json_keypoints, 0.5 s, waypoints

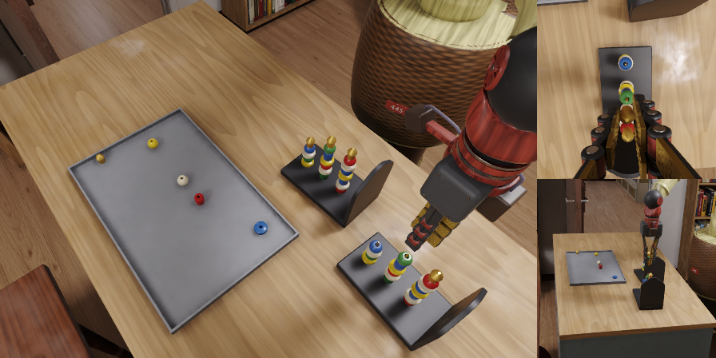R 623 151 203, -1 0 -100, -94 33 1, 15. Base. Camera 920 93 668, -46 -31 -83, -55 84 0
{"arm": {"points": [623.5, 151.7, 322.7, 638.9, 145.7, 202.6, 606.2, 157.2, 202.8]}, "base": [0.0, 0.0, 0.000]}

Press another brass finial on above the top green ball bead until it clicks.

{"arm": {"points": [623.1, 153.3, 299.1, 632.0, 149.4, 179.1, 613.1, 156.1, 179.1]}, "base": [0.0, -0.2, 0.000]}
